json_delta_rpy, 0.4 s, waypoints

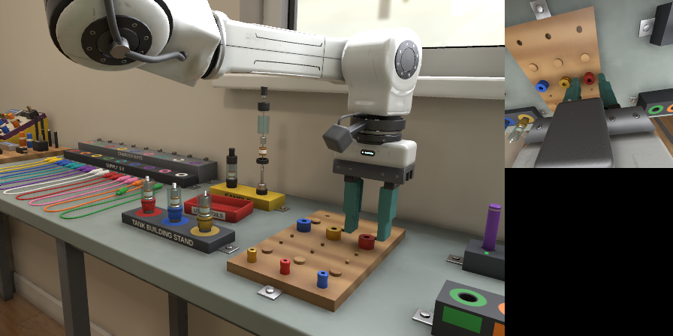R 776 132 45, -1 0 -100, 7 -100 0, 35. Base. Camera 277 -80 246, 74 63 -23, 65 -76 2

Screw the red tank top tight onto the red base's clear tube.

{"arm": {"position": {"x": 0.0, "y": -0.3, "z": -13.8}, "rotation": {"roll": -0.1, "pitch": 0.1, "yaw": -0.1}}, "base": {"forward": 0.1, "left": -0.2, "turn_left": 0.0}}
